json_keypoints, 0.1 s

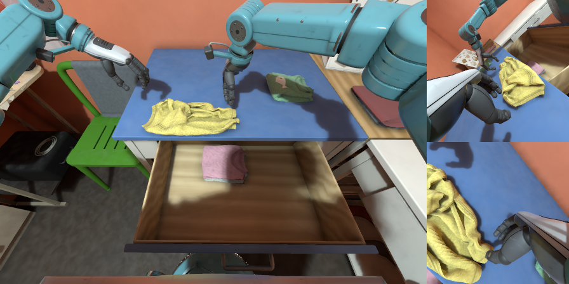R 639 -55 835, -39 -4 -92, 91 9 -39, 37, tips 15 21 125, 21 73 126, 4 73 125. L 644 248 887, 1 -14 -99, -6 99 -14, 42, tips 15 -18 124, 22 -76 125, 4 -76 126. Base. Head 0 55. Camera 218 0 1182, 57 0 -82, 0 -100 0
{"right": {"points": [685.8, -50.6, 945.4, 612.7, -57.9, 846.3, 664.6, -52.9, 823.9], "thumb": [14.9, 21.2, 124.6], "index": [21.2, 73.0, 125.6], "middle": [4.0, 72.9, 125.3]}, "left": {"points": [642.3, 264.5, 1005.7, 641.7, 278.6, 882.6, 645.5, 216.9, 891.3], "thumb": [15.1, -18.3, 124.3], "index": [21.5, -75.6, 125.2], "middle": [3.9, -75.8, 125.5]}, "base": [0.0, 0.0, 0.000], "head": [-0.001, 0.959]}

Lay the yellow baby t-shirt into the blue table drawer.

{"right": {"points": [702.8, -50.2, 920.0, 618.9, -56.0, 829.8, 668.0, -52.7, 801.7], "thumb": [14.8, 21.4, 124.6]}, "left": {"points": [642.3, 264.5, 1005.8, 641.7, 278.6, 882.6, 645.4, 216.7, 891.4], "thumb": [15.2, -18.1, 124.3], "index": [21.5, -75.6, 125.1]}, "base": [0.1, 0.0, 0.000], "head": [-0.002, 0.958]}
